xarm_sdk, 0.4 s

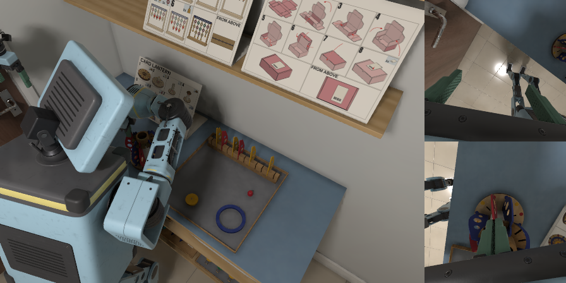R 470 54 171, 0 1 -100, 99 16 0, 3. L 377 414 463, 0 1 -100, 0 -100 -1, 110. Base. Camera -287 -538 1157, 63 17 -76, 26 -97 0
right.set_servo_cartesian([469.9, 54.1, 170.6, -179.9, -0.4, 99.0])
right.set_gripper_position(20)
left.set_servo_cartesian([376.8, 414.3, 462.7, -179.4, 0.1, 0.2])
left.set_gripper_position(850)
base.move(0.0, 0.0, 0.0)

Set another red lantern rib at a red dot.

right.set_servo_cartesian([470.5, 45.0, 167.6, -179.9, -0.4, 99.0])
right.set_gripper_position(0)
left.set_servo_cartesian([376.8, 414.1, 462.8, -179.4, 0.1, 0.2])
base.move(-0.1, -0.1, 0.0)
